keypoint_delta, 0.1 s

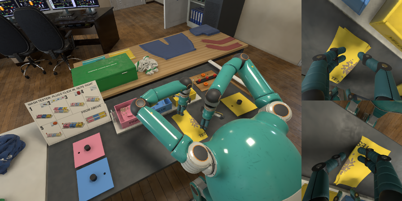R 265 786 544, 0 100 -1, -56 -1 -83, 29, tips 0 -24 146, 12 22 147, -12 22 147. L 146 785 659, 0 100 0, 56 0 83, 29, tips 0 23 145, 12 -22 147, -12 -22 147. Base. Camera 850, -6 71 70, 100 9 0

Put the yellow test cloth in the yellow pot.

R498500509495500507504500492t500499500i500500500m500501500 L495499489496500508505500493t500500500i500499500m500500500 B500500500
